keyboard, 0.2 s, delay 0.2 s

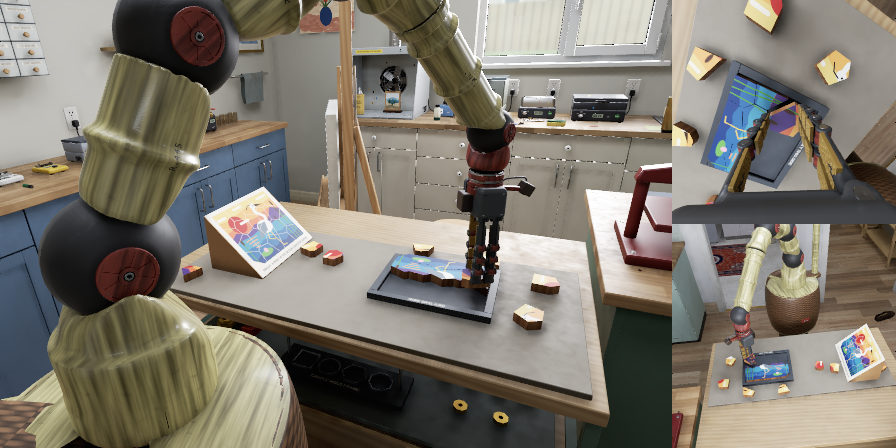R 274 421 770, 0 100 -1, 7 -1 -100, 46. Base. Camera 1359, -1 38 93, 100 3 0

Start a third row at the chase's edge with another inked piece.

> x8
